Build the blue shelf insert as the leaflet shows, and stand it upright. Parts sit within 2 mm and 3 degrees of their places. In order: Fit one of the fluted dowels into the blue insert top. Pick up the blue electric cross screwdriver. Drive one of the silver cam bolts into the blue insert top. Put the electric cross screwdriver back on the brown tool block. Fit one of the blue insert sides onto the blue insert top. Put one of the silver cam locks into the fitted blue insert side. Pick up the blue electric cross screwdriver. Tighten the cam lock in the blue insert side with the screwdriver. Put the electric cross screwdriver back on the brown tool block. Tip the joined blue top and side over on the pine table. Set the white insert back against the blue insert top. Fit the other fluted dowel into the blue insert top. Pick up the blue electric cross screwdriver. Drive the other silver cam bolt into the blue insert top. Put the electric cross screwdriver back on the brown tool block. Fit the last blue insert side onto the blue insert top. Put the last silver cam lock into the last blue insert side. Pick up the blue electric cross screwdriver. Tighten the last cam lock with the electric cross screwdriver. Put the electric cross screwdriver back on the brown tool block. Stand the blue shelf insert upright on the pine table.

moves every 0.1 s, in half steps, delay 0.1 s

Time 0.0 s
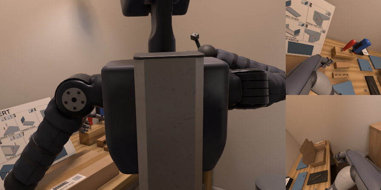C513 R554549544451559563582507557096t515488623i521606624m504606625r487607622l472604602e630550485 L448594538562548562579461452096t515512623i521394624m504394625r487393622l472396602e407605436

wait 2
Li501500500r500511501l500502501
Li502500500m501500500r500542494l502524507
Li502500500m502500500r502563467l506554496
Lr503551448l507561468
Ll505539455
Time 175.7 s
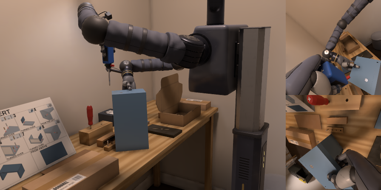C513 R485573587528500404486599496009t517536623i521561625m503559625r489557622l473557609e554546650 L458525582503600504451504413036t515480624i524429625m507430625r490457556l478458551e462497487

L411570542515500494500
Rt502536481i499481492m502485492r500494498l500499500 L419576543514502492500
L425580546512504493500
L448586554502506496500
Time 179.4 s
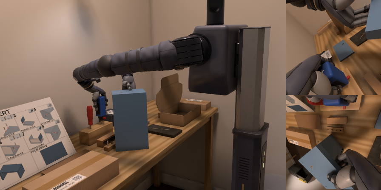C513 R485573587528500404486599496009t517536623i522561625m504559625r488557621l474556609e554546650 L442598612503600495442498419040t517483624i524428625m507428625r490457556l478458551e466533533

L502470499t500506500i500493500m500492500r500501502l500501501
L500448500t499512500i500486500m500486500r500503503l501503503e490464492
L500426500t499510500i500489500r500502506l500501504
L500420500505498497500t499505500r500501504l500501503
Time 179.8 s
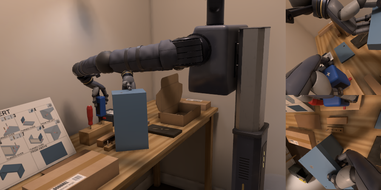C513 R485573587528500404486599496009t517536623i522561625m504559625r488557621l474556609e554546650 L443590612504600495442498419060t516491624i524417626m507417625r490459558l478460553e465529532

L499434498516494491500r500500503l500499504
L496454493527490487500r500500502l501501504
L495472487537486483500r500500502l501501504
L491482480543482482500r500500502
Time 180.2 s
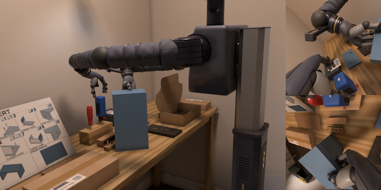C513 R485573587528500404486599496009t517536623i522561625m504559625r488557621l474556609e554546650 L442577611511599510446514417066t515494624i524413625m507413625r490460563l478461558e462524524

L486482476544478484500r500500502
L481480472540472486500r500500502
L480480465539470487500
R500494484507492500500 L478484458535466489500
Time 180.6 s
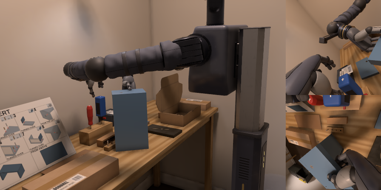C513 R485573587528500404486599496009t517536623i522561625m504559625r488557621l474556609e554546650 L439573607517589542465545418066t515494624i524413625m507413625r490460565l479461559e460532504

R496484454516480504500 L472488449531462489500
R495478429526470508500 L470492441526458489500
R499480422528466509500 L468498433520456491500
R504484428526466508500 L469506430514454492500
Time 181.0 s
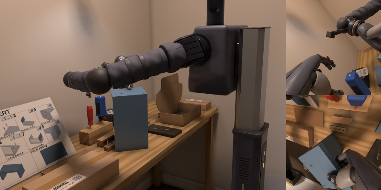C513 R485570577543514411481598506009t518535623i522561625m504558624r488557621l474556609e547541646 L433570597507577563493564423066t515494624i524413625m507413625r490460566l479461559e463539483

R510488434524466509500e451456448 L469514428507452492500
R517492437523464512500e457452451 L470520425499452491500
R521494441523464512500e465442456 L472526421495452491500
R527496447521464513500e472454461 L477534421488454491500
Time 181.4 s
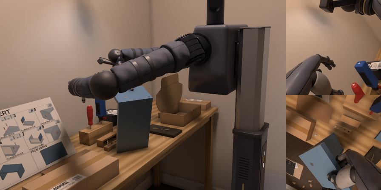C513 R488568563562533429471594517009t518535623i522561625m504558624r488555621l474555609e537531635 L425573580488575565524566429066t515494624i524413625m507413625r490460566l479461559e470539465

R534500455520462514500e480470465 L480536419482456489500
R536500463515462514500t499536481i498480492r501497499l499500500e482476469 L484538417480458489500
R542504469514462513500e485476474 L489542414474460487500
R544502472513462514500 L495544412469462486500
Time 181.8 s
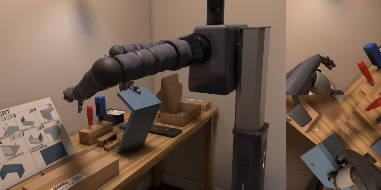C513 R495569555574548453456587520009t518535623i520561625m504558624r488555620l473555609e532523627 L421582562476584549552554433066t515494624i524413625m507413625r490460566l479461559e474528454

R545500478511460515500i501481492r500499500l500501500 L504542407467466482500
R546498487508460514500 L511538408465470479500
R549502497506460515500 L519532413463472476500
R547504505505460513500t498535481i499478491r500499500 L524526419462476474500
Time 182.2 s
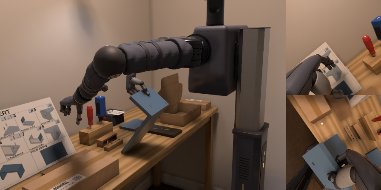C513 R505570552578560481442580512009t519536623i521562625m504558624r489555621l473556609e530519624 L422590541479596521573529439066t515494624i524413625m507413625r490460566l479461559e477519449

R545506513504460514500 L531516422462482471500
R543508519502460515500e508502521 L529508439470488473500
R542508524501460513500t497535481r500497499l500499500e512508525 L517502469485494486500
R537508532501460513500e513500530 L503500494495498496500
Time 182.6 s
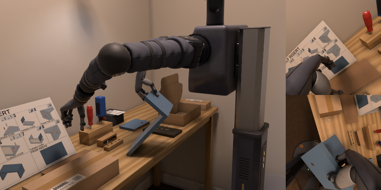C513 R515573556573568506432573495009t519536623i522562625m504558624r488556621l473556609e532518627 L428594525497600496583500445066t515494624i524413625m507413625r490460566l479461559e481517444

R532510539501460513500
R527512542498458513500
R523512547498458513500 L499498503
R518512550498458513500 L500498500
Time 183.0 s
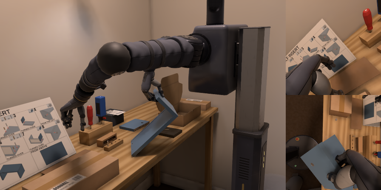C513 R521576565560575526430566473009t518536623i522562625m504558624r488555621l473555609e535518634 L428594525498600495584499445066t515494624i524413625m507413625r490460566l479461559e481517445

R511512554495458512500
R505514557493460511500
R504516562494460513500
R502520563492460514500
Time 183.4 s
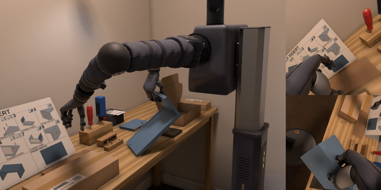C513 R522580578543581540436558450009t518536623i522562625m504558624r488556621l473555609e543520645 L428594525498600495584499445066t515494624i524413625m507413625r490460566l479461559e481517445

R499524566489460513500
R492528565487462514500e573518562
R483534563486462515500e573520554 Le500504500
R484530549487468514500e559520537
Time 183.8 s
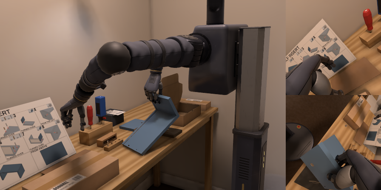C513 R520586592521588542448547428009t518536623i522562625m504558624r488556621l473555609e557523658 L428594525498600495584499445066t515494624i524413625m507413625r490460566l479461559e481517445

R492514526e533510520
Rt496535481i498478490m501485492l500501500e507498505
hold
L502500499
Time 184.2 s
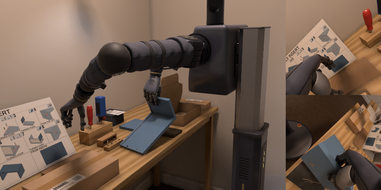C513 R518589597512591540454541421009t518536623i521562625m505558624r488555621l473556609e565526663 L428594525498600495584499445066t515494624i524413625m507413625r490460566l479461559e481517445

hold
R500498500
Li500498500
Lt500508500i499489498m499494500r500500504
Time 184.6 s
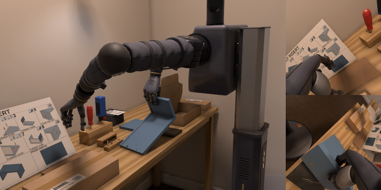C513 R518589597512591540454541421009t518536623i520562625m505558624r488555621l473556609e565526663 L428594525498600495584499445066t515494624i524413625m507413625r490460566l479461559e481517445

Lt499523496i499474492m499482496r499495524l501502509
Lt499534489i498467487m498471492r496465546l498486537
Lt501532483i498471485m498466485r493424539l493446543
Lt500521486i498481489r497417513l490417516
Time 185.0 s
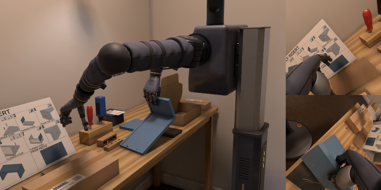C513 R518589597512591540454541421009t518536623i520562625m505558624r488555621l473556609e565526663 L428594525498600495584499445096t515522619i522383616m505390620r487443604l479458586e481517445

Lm499486491r501445493l492431491
Lt500503496i500497497r503483493l498468482
Lt498501498r502493496l500491491
R498502504498496501500t495535481i500479491l500499500 L498506501t500495504i500509507m500507506r501504505l502509507
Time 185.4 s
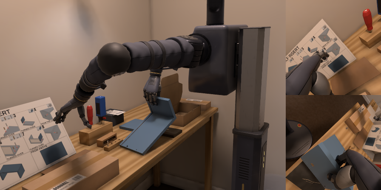C513 R518589597512591540454541421009t518536623i520562625m505558624r488555621l473556609e565526663 L428594525498600495584499445096t515536607i521371607m504370609r487374607l470381591e481517445

R493512516494486506500 L493520504t500488510i500511510m500512510r500509508l502511509
R487524526488480512500 L490534506501500502500t501489509i500511509m500512510r500512509
R485534525485478514500 L489538509t501490507i500513509m500512509r500512508
R487544517482480513500i497478490l500501500 L489540509501500502500t501494503i500507504m500506503r500504503l500501501
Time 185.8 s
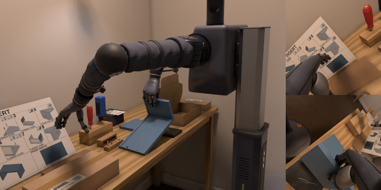C513 R516594601503593536460534415009t518536623i523561625m505558624r488556621l473555609e570528666 L426599526497600496584500445096t515526615i521382617m504382619r487383615l472391599e479517447

R488550507478484513500 L489538509502500503500t500495502i500506503m500506503r500504503
R491552501478490513500e525526504 L488538507t500496502i500503501r500503502e487518517
R493548495480494514500e532536502 L488538507t500496503i500501501m500500501
R494542494484496512500 L488540507501500502500t500494502i500508503m500504501
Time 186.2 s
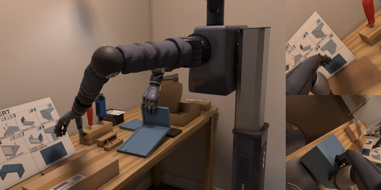C513 R513605602491597521466517407009t518535623i523561625m505558624r488556621l473556609e578536668 L424608528496600496584502445096t515519619i521390621m504389623r487388619l472391599e475520451

R500540493484498509500 L488538507502500503500t500503499i500501501m500501501
R501534495488500507500 L490538506t500499500
R501526495490500506500 L488538507502500503500m500499500
R501516497493500504500 L490532506t500498501
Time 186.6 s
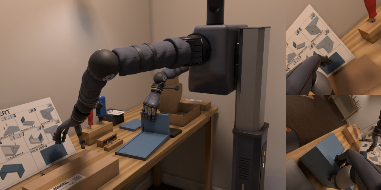C513 R512614600484598510466504406009t517535623i523561625m505558624r488556621l473556609e584544667 L421616530494600497584503445096t515517620i521391622m504390624r488389620l472392599e472522456

R500506500 L495518503
hold
hold
hold
hold
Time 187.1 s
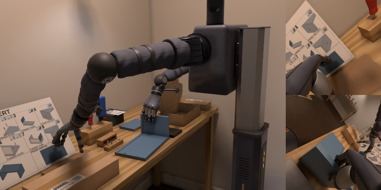C513 R512616600482598508466502406009t517535623i523561625m505558624r488556621l473556609e585546667 L420620530493600498583504445096t515516621i521391622m504390623r487389620l472392599e470525459

hold
R501498502 L500498500
Rm499486493r501496499l500499500
hold
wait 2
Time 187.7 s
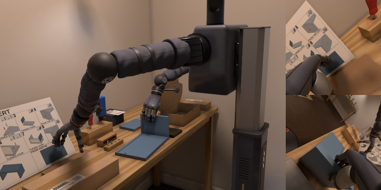C513 R512616600483598508466502406009t517535623i523561625m503558624r489556622l473555609e585546667 L420619530493600498583504445096t515516621i521391622m504390623r487389620l472392599e470525459

R502500499t497523490i497487495m502491496r500497499 L503524498
R502498499t499504499i499498500m501498500r500499500 L505550497500502500500
Rt500499500i501501500m500501500r500501500l500501500 L507560496
R502496499t500498500i501503500m499502500r500503500l500503500 L507554496
